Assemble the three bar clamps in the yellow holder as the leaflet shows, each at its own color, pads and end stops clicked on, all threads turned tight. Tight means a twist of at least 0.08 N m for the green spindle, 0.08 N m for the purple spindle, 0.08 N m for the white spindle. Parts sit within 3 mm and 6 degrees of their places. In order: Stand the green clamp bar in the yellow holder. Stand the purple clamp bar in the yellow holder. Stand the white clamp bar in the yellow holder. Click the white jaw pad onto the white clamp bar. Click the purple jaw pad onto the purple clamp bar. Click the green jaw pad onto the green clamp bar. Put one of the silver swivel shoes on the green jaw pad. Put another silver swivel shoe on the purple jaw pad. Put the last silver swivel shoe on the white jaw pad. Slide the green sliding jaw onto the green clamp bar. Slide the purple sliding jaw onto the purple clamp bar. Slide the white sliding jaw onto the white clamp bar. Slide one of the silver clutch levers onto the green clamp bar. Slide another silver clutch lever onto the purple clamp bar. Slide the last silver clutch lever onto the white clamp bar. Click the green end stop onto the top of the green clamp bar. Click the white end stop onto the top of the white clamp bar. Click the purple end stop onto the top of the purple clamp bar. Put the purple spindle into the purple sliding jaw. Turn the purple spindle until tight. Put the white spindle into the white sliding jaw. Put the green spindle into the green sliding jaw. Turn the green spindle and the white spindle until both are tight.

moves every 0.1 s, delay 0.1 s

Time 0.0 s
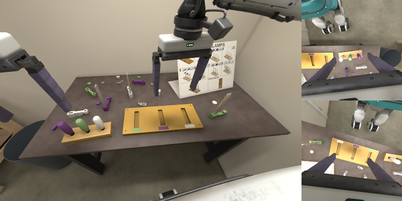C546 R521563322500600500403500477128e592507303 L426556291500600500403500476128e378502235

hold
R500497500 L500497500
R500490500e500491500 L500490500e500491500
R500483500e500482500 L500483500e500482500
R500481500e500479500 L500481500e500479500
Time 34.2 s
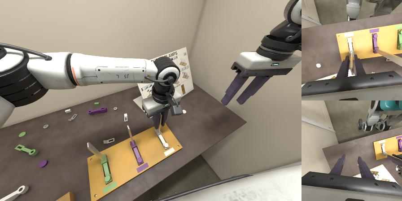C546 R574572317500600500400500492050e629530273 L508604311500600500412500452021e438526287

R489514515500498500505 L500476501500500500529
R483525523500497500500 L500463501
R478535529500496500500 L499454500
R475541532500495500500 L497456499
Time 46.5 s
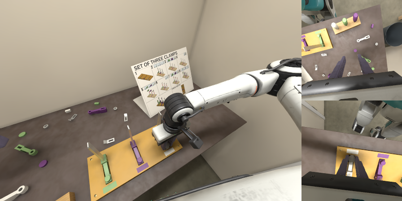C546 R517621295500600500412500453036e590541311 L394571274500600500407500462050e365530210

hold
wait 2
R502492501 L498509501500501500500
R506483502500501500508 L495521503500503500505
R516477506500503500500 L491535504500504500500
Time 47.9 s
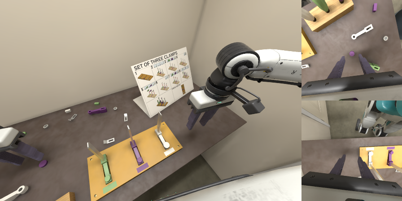C546 R547593306499600500404499472050e620530288 L386613277500600499403500476055e365538206

R543467516500509499500
R540470515499509499500
R537473513499508499500
R529481511500506499500
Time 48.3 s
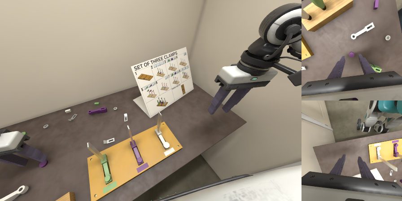C546 R565578313499600500401499485050e628530276 L385617277499600500403499476055e365538206

R520489508500504499500
R511495505
hold
R500500500
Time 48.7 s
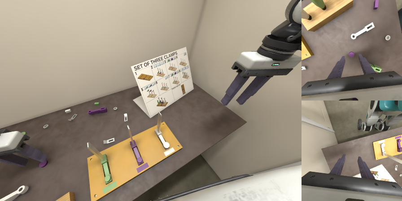C546 R574572317499600500400499491050e630531272 L385616277499600500403499476055e365538206

hold
L500501500
L500507501500501499500
L500514500
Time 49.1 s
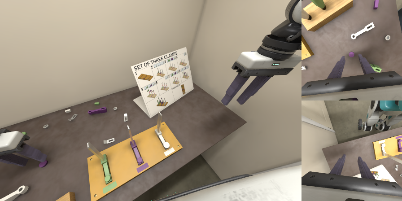C546 R574572317499600500400499491050e630531273 L385617277499600500403499476055e365538206

L500520500
L501523500
L501519500
L500513500
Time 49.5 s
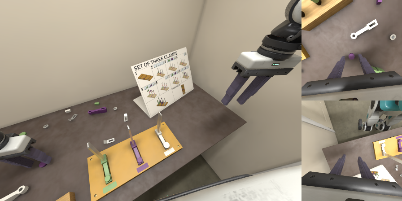C546 R574572317500600500400500491050e630531273 L385625278500600499403500477055e365539208

hold
L500502500
L500500500
L500500500500500500460
L500500500500500500460
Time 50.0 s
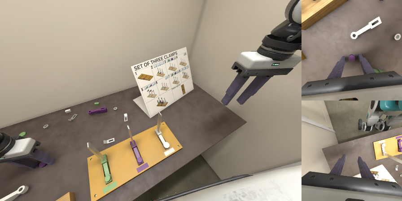C546 R574572317499600500400499491050e630531273 L385628278500600500403500477055e365540208

L500500500500500500460
hold
L500500500500500500464
hold
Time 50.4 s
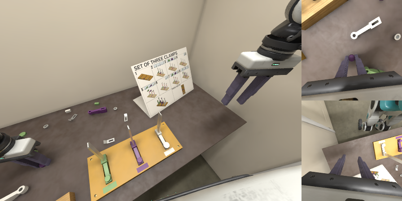C546 R574572317499600500400499491050e630531273 L385628278500600500403500477026e365540208

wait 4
L500489500
L501475500
L504461500500499500500
L509452500
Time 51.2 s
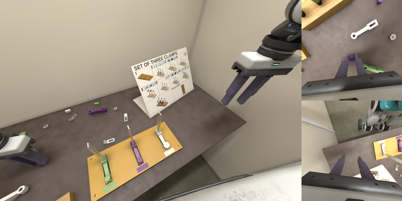C546 R574572317500600500400500491050e630531273 L386621278500600500403500476026e365539207

L516447500500499500500
L524446500499498500500
Re499500500 L533450500499498499500e500487518
L541456500499498499500e501484524
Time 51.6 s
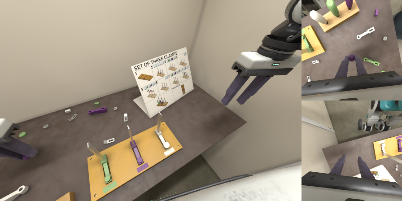C546 R574572317500600500400500492050e630531273 L392600278500600501403500474026e365536207

L549464501499497500500e502483532
L554472501499496500500
L557478501500496499500
L560483501500496499500
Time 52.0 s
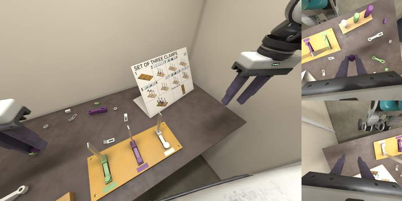C546 R574572317500600500400500491050e630531273 L413584278499600500405499470026e366529221

L561487501499495499500e519477550
L562491501499495499500e525475550
L563495501500496498500e531478549
L563499501500496498500e537481549
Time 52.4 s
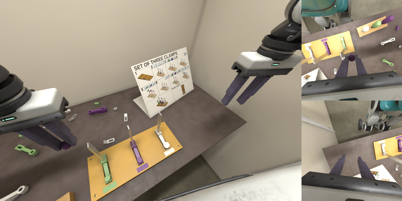C546 R574572317500600500400500491050e630531273 L443577279499600500407499463026e375519243

L562505501500496499500e542484548
L561511501500496499500e546488544
L558521501500496498500
L553532501500496498500
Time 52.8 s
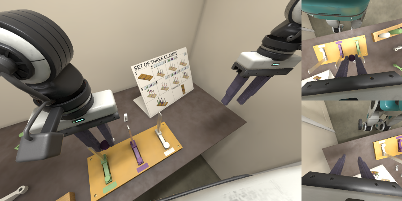C546 R574572317500600500400500491050e629531273 L466579279499600500409499458026e393511265

L543544501500497498500
L532551501501498499500
L521553500501498499500e523523518
L513551500e515525513
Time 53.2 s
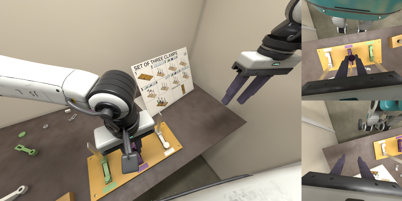C546 R574572317500600500400500491050e629531273 L486600280499600500412499453026e411517279

L507540500e508521508
L503527500e504514504
L501514500
hold
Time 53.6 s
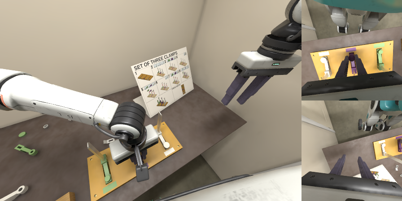C546 R574572317500600500400500491050e630531273 L488615280500600500412500453026e416526283

hold
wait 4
L499502501
L499504502
hold
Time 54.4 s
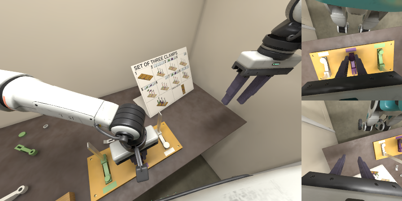C546 R574572317499600500400499491050e629531273 L488615280500600500412500453026e416526283

L500501500
hold
hold
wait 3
L500505500499499500500
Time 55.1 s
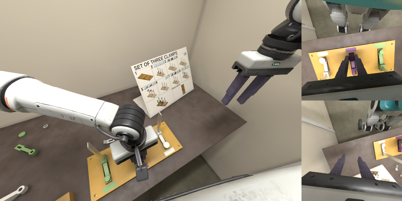C546 R574572317499600500400499491050e630531273 L488616280500600500412500453026e416527283

L500509500
L500509500
L500506500
L500505500
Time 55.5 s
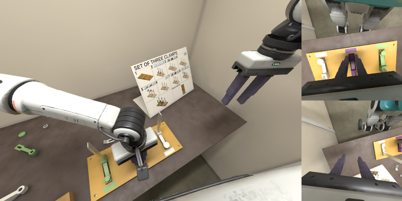C546 R574572317500600500400500491050e630531273 L488619280500600499412500452026e417529283

L500506500
L500506500
L500508500
hold
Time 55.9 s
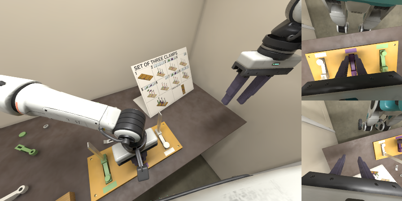C546 R574572317499600500400500491050e630531273 L488620280500600500412500452026e417530284

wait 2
L500505500
L500503500
L500501500
L500499500
L500497500
L500495500
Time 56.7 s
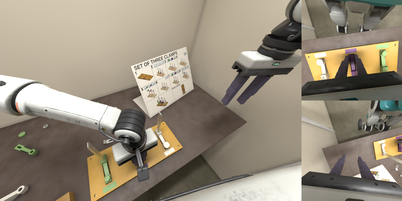C546 R574572317500600500400500492050e630531273 L488620280500600499412500452026e417530284

hold
hold
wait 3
L500501499
L500502499
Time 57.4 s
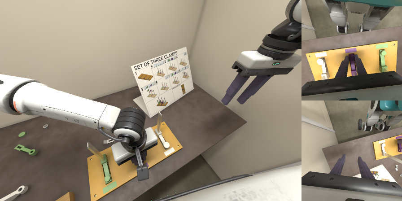C546 R574572317500600500400500491050e630531273 L488620280500600499412500452026e417529283

L500503500
L500503500
hold
hold
